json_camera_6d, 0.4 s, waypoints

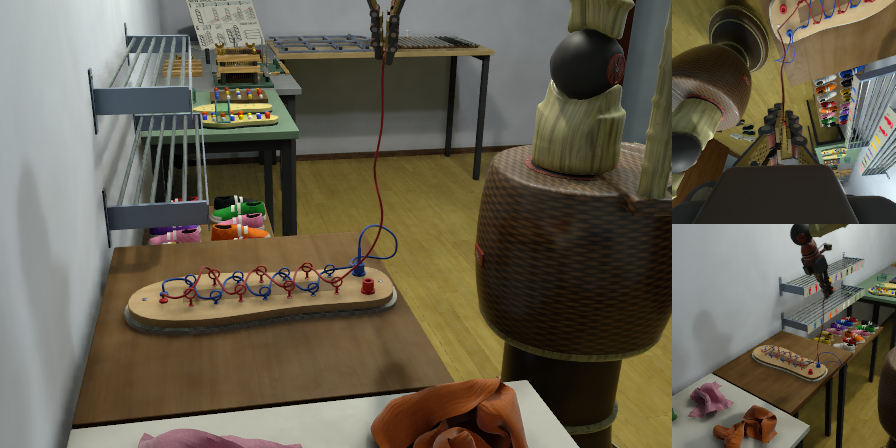R 75 -275 1106, 4 66 75, -99 -5 10, 2. Camera 556, 1 -93 -37
{"arm": {"position": [0.075, -0.275, 1.106], "rotation": [-0.103, 0.748, -0.655, -0.994, -0.053, 0.096], "gripper": 0.002}}

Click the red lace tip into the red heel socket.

{"arm": {"position": [0.125, -0.160, 0.985], "rotation": [-0.102, 0.593, -0.799, -0.995, -0.044, 0.094], "gripper": 0.000}}
